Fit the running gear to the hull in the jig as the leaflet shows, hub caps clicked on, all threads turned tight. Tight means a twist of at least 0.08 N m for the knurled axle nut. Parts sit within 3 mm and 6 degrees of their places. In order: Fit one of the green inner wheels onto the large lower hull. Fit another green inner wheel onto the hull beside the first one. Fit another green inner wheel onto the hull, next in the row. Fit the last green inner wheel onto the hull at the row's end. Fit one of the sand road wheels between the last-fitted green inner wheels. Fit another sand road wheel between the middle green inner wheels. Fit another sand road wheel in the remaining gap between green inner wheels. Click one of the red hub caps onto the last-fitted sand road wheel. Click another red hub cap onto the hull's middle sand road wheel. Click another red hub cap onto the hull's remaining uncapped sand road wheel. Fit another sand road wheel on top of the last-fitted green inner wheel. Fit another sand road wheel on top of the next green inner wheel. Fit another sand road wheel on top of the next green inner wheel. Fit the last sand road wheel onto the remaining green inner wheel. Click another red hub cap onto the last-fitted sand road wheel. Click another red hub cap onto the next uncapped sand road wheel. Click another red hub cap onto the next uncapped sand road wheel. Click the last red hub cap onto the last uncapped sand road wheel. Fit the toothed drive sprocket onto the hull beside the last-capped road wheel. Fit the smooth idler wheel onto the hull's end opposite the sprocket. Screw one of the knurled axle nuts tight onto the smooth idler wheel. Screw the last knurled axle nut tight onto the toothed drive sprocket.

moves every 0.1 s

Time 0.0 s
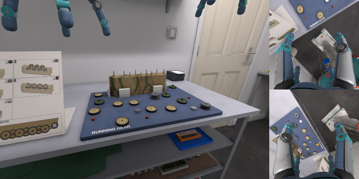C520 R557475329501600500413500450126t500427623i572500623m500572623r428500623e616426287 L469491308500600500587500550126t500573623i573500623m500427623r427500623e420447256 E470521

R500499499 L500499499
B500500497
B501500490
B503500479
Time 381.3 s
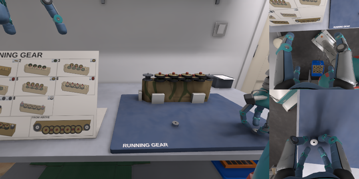C521 R598562322500600500555500583033t500476623i524500623m500523623r476500623e616440303 L451494298500600500573500568126t500573623i573500623m500427623r427500623e415450236 E457521

R500503499
R501504499
R501504500
R501503500
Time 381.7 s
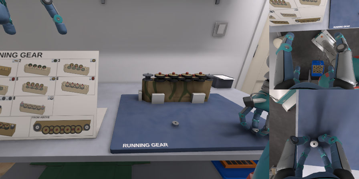C521 R598564322500600500555500583033t500476623i524500623m500523623r476500623e616442304 L451494298500600500573500568126t500573623i573500623m500427623r427500623e415450236 E457521

R500503499
R500503499
R501503500
R500499500
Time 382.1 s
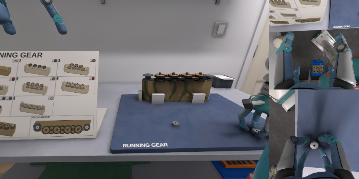C521 R597565321500600500555500583033t500476623i524500623m500523623r476500623e617443305 L451494297500600500573500568126t500573623i573500623m500427623r427500623e415450236 E457521

R501499500
R501499500
hold
hold
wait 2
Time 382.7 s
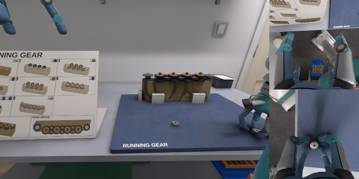C521 R597565321500600500555500583033t500476623i524500623m500523623r476500623e616443305 L451494298500600500573500568126t500573623i573500623m500427623r427500623e415450236 E457521

hold
R501498500t500504500i495500500m500495500r505500500
hold
R501498500t500504500i495500500m500495500r505500500
Rt500504500i494500500m500495500r505500500
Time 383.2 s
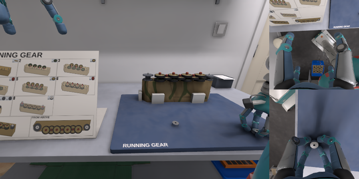C521 R598565321500600500555500583025t500480623i520500623m500519623r480500623e616443305 L451494298500600500573500568126t500573623i573500623m500427623r427500623e415450236 E457521

Rt500504500i495500500m500495500r505500500
Rt500504500i494500500m500495500r505500500
Rt500504501i494500500m500494500r506500500
Rt500502499i496500498m500496498r504500498
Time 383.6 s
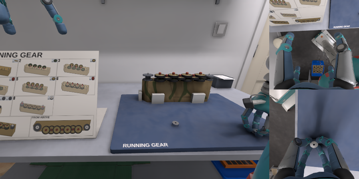C521 R598564321500600500555500583018t500484624i515500625m500515624r484500624e616443305 L451494297500600500573500568126t500573623i573500623m500427623r427500623e415450236 E457521

Rt500505497i490500495m500490495r510500495
Rt500509494i485500491m500485491r515500491
Rt500510494i485500491r515500491
Rt500509495
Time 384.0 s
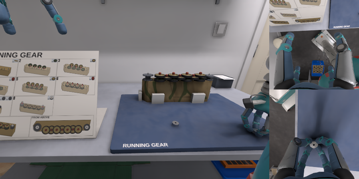C521 R598565321500600500555500583016t500485622i514500623m500514623r485500623e616443305 L451494297500600500573500568126t500573623i573500623m500427623r427500623e415450236 E457521

Rr514500493
hold
R500498500
R500494500
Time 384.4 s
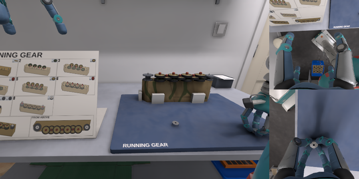C521 R598565322500600500555500583016t500485622i514500623m500514623r485500623e616443305 L451494298500600500573500568126t500573623i573500623m500427623r427500623e415450236 E457521

R500488501
R499482509500499500500
R498477519
R497475530
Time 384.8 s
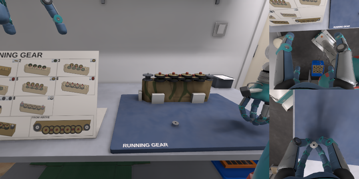C521 R597556327500600500555500584016t500485622i514500623m500514623r485500623e616438301 L451494298500600500573500568126t500573623i573500623m500427623r427500623e415450236 E457521

R495474539
R494474541
R494473541500499500500
R494474541
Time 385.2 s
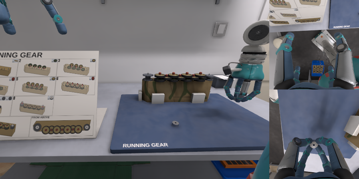C521 R594545345500600499554500584016t500485622i514500623m500514623r485500623e616438300 L451494297500600500573500568126t500573623i573500623m500427623r427500623e415450236 E457521

R494474542500499501500
R494474542
R494474542
R494475541500499500500
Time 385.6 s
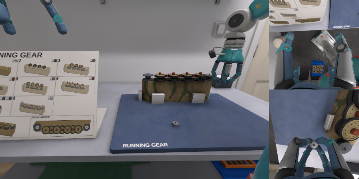C521 R591534364499600499553501585016t500485622i514500623m500514623r485500623e616443306 L451494297500600500573500568126t500573623i573500623m500427623r427500623e414450236 E457521

R495476540
R496480536
R496485530i486499493r514499493
R497490521
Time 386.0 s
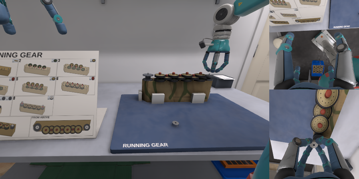C521 R589527378499600499552502585016t500485622i514500623m500514623r485500623e613449314 L451494298500600500573500568126t500573623i573500623m500427623r427500623e415450236 E457521

R498495513501499500500
R500500506
R500503502
R501503500
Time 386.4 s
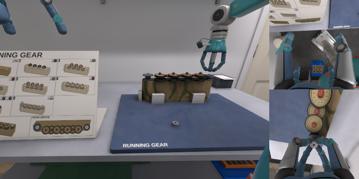C521 R589527382499600499551501586016t500485622i514500623m500514623r485500623e612451317 L451494298500600500573500568126t500573623i573500623m500427623r427500623e414450236 E457521

R501502499
Ri486499493r514499493
Ri486499493r514499493
Ri486499493r514499493
Ri486499493r514499493
Ri486499493r514499493
R501500500i486499493r514499493
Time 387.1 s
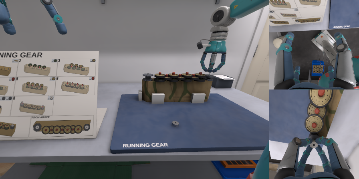C521 R589527381499600499552501586016t500485622i514500623m500514623r485500623e612451317 L451494298500600500573500568126t500573623i573500623m500427623r427500623e415450236 E457521

R502502500i486499493r514499493
R502504500i486499493r514499493
R501504500i486499493r514499493
R500504499i486498493r514499493
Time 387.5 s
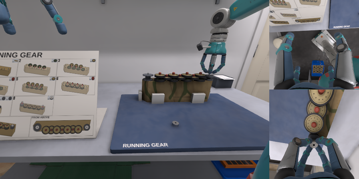C521 R589529382499600499552501586016t500485622i514500623m500514623r485500623e612452317 L451494298500600500573500568126t500573623i573500623m500427623r427500623e415450236 E457521

R500504499i486498493r514498493
R500504499i486498493r514498493
R500503499i486498493r514498493
R500502499i486498493r514498493
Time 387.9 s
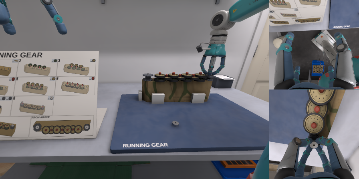C521 R589531382499600500552501586016t500485622i514500623m500514623r485500623e612452317 L451494297500600500573500568126t500573623i573500623m500427623r427500623e415450236 E457521

R500499499i486498493r514498493
Ri486498493r514498493
Ri486498493r514498493
R500499499i486498493r514498493
Ri486498493r514498493
Ri486498493r514498493
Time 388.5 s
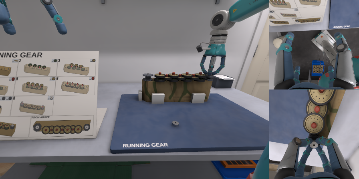C521 R589531382499600499552501586016t500485622i514500623m500514623r485500623e612452317 L451494298500600500573500568126t500573623i573500623m500427623r427500623e415450236 E457521

R500499499500511500500i486498493r514498493
R500499499499530500500i486498493r514498493
R500499499499542500500i486498493r514498493
R500500499500546500500i486498493r514498493
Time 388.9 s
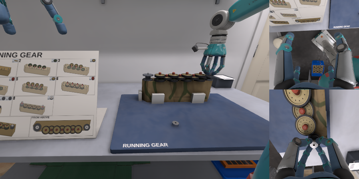C521 R589531382499600499585501553016t500485622i514500623m500514623r485500623e612452318 L451494298500600500573500568126t500573623i573500623m500427623r427500623e415450236 E457521

R500499499500547500500i486498493r514498493
R500499500500547500500i486498493r514498493
R500500500500547500500i486498493r514498493
R500499499500547500500i486498493r514498493
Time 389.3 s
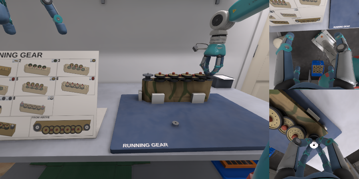C521 R589531382500600499599500485016t500485622i514500623m500514623r485500623e612452318 L451494297500600500573500568126t500573623i573500623m500427623r427500623e415450236 E457521

R500499499500547500500i486498493r514498493
R500500500500547500500i486498493r514498493
R500499500500547501500i486498493r514498493
R500499500500547501500i486498493r514498493
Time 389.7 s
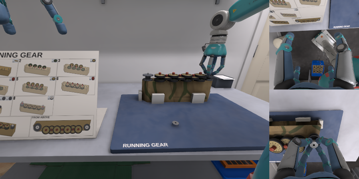C521 R589531382499600499571500430016t500485622i514500623m500514623r485500623e612452318 L451494298500600500573500568126t500573623i573500623m500427623r427500623e415450236 E457521

R500499500499547500500i486498493r514498493
R500500500499547500500i486498493r514498493
R500500500500546500500i486498493r514498493
R500499500500547500500i486498493r514498493
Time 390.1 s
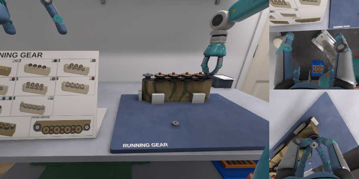C521 R589531382499600499500499400016t500485622i514500623m500514623r485500623e612452318 L451494297500600500573500568126t500573623i573500623m500427623r427500623e415450236 E457521

R500499500500547500500i486498493r514498493
R500500500500547500500i486498493r514498493
R500499500500547500500i486498493r514498493
R500499500499547500500i486498493r514498493
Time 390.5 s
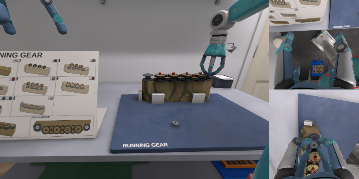C521 R589531382499600499441499419016t500485622i514500623m500514623r485500623e611451318 L451494298500600500573500568126t500573623i573500623m500427623r427500623e415450236 E457521

R500500500499547500500i486498493r514498493
R500500500500547500500i486498493r514498493
R501500500500547500500i486498493r514498493
R501500500500547500500i486498493r514498493
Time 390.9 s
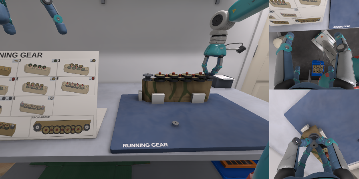C521 R589531382499600499401499486016t500485622i514500623m500514623r485500623e611451318 L451494298500600500573500568126t500573623i573500623m500427623r427500623e415450236 E457521

R501500500499547500500i486498493r514498493
R501500500499547500500i486498493r514498493
R501500500500547500500i486498493r514498493
R501500499500547500500i486498493r514498493
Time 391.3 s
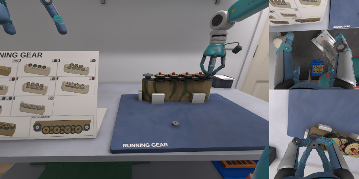C521 R589531382499600499416500554016t500485622i514500623m500514623r485500623e611451318 L451494297500600500573500568126t500573623i573500623m500427623r427500623e415450236 E457521

R501499499500545500500i486498493r514498493
R501499500500529500500i486498493r514498493
Ri486498493r514498493
R501499499500502500500i486498493r514498493
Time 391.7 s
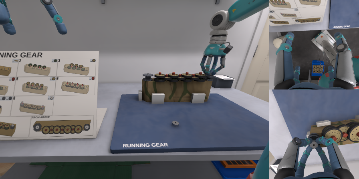C521 R589531382499600500439500579016t500485622i514500623m500514623r485500623e611451318 L451494298500600500573500568126t500573623i573500623m500427623r427500623e415450236 E457521

Ri486498493r514498493
Ri486498493r514498493
Rt500507497i488498494m500489494r512498494
R501498500t500502499i495499498m500496498r505499498
Rt500499500i501500500m500501500r499500500
Rt500498500i502500500m500502500r498500500
R500499499500497500500t500498500i502500500m500502500r498500500
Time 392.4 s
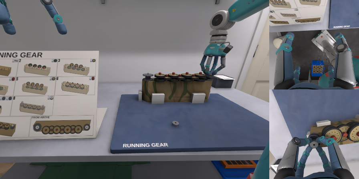C521 R589531382499600499439500579020t500483622i517500623m500516623r484500623e611451318 L451494298500600500573500568126t500573623i573500623m500427623r427500623e415450236 E457521

R500499499500480500500r498500500
R500499499500461500500
R500499500500452500500i502500500m500502500r498500500
R500499500500449500500t500499501
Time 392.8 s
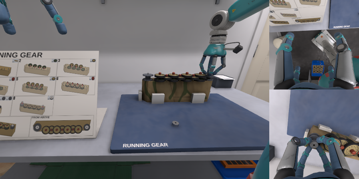C521 R589531382500600499405500533022t500482622i518500623m500518623r482500623e611451318 L451494298500600500573500568126t500573623i573500623m500427623r427500623e415450236 E457521

R500499499501448500500m500502500
R500499499501449500500i501500500r499500500
R501498499500449500500t500499500
R501498500500449500500
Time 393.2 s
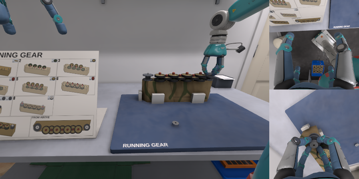C521 R589531382500600499410499457025t500481623i519500623m500519623r481500623e611451318 L451494298500600500573500568126t500573623i573500623m500427623r427500623e415450236 E457521

R500499500500449500500
R500499499500449500500
R500499499501449500500
R501499499501448500500
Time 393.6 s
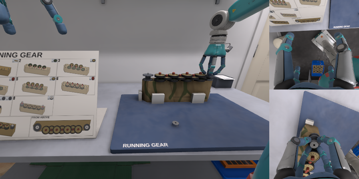C521 R589531382500600499457499410026t500480623i519500623m500519623r481500623e611451318 L451494298500600500573500568126t500573623i573500623m500427623r427500623e415450236 E457521

R501499500500448500500
R500498500500449500500
R500499500500449500500
R501499499500449500500
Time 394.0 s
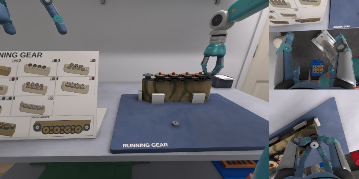C521 R589531382500600499541499409026t500480623i519500623m500519623r481500623e611451318 L451494297500600500573500568126t500573623i573500623m500427623r427500623e415450236 E457521

R501499499500449500500
R500499499501449501500
R500499499501449501500
R501498499500449500500
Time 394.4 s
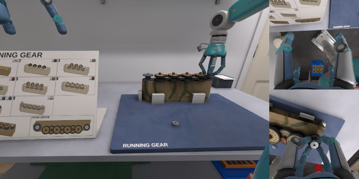C521 R589531382499600499589501455026t500480623i519500623m500519623r481500623e611451318 L451494298500600500573500568126t500573623i573500623m500427623r427500623e415450236 E457521

R501498500500449500500
R500499500501449500500
R500499499501449500500
R500498499500448500500
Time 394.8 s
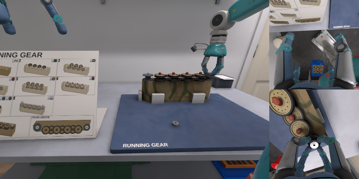C521 R589531382499600499592501539026t500480623i519500623m500519623r481500623e611451318 L451494297500600500573500568126t500573623i573500623m500427623r427500623e415450236 E457521

R500499500500449500500
R500499500500449500500
R501499500501449500500
R501499499501449500500
